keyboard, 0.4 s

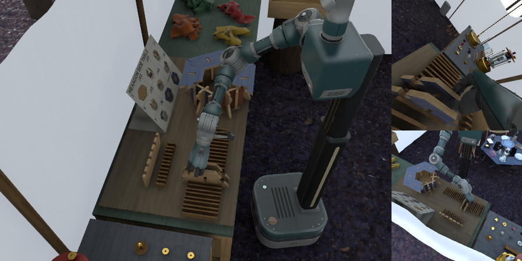R -37 1279 812, -21 98 3, -18 -1 -98, 10, tips 15 33 125, 24 57 127, 6 58 126, -10 40 66, -21 39 59. Base. Camera 2191, -3 78 63, 100 4 0

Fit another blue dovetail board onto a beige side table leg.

> r9 x10 thumb 2 16 -5 index -1 -4 -4 middle -1 -6 -3 ring 0 0 -4 little 1 1 -4
